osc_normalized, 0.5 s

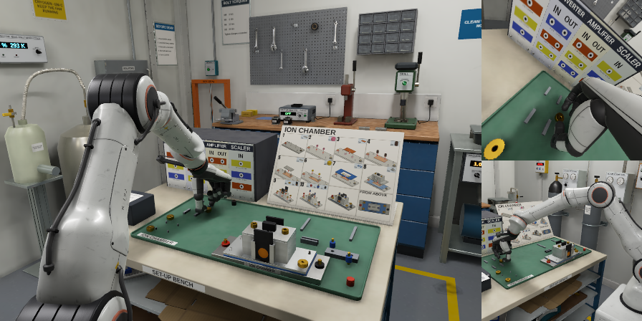R 772 210 16, 0 0 -100, 100 -3 0, 16, tips 24 40 154, 24 93 157, 9 61 105, -14 58 93, -30 55 84. Base. Camera -169 -343 491, 88 40 -27, 40 -91 -3

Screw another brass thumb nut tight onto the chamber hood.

[0.000, 0.005, -0.065, 0.000, 0.000, 0.000, 0.77, 0.000, 0.000, 0.000, 0.000, 0.000, 0.000, 0.000, 0.000, 0.000, 0.000, 0.000, 0.000, 0.000, 0.000, 0.000, 0.000, 0.000, 0.000]
